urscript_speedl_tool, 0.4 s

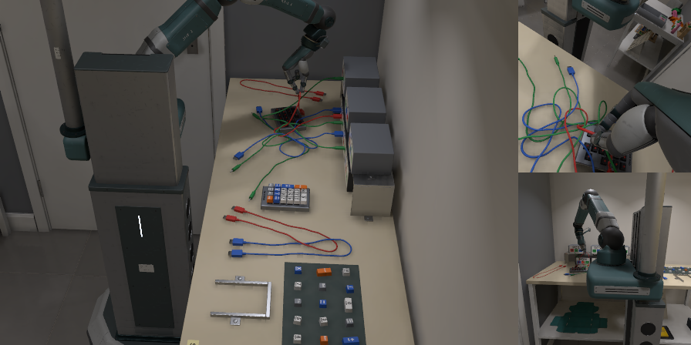R 130 1027 1813, 20 94 -27, -98 21 2, 0, tips 16 39 124, 17 52 125, 6 45 63. Base. Camera 1184, 0 60 80, 100 0 0

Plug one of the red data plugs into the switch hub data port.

speedl(in_tool([0.070, -0.026, -0.151, 0.64, -0.29, 0.29]), a=5)
rq_move(255)
set_thumb([0.000, 0.000, 0.000])
set_index([0.000, 0.000, 0.000])
set_middle([0.000, 0.000, 0.000])
set_base([0.000, 0.000, 0.000])
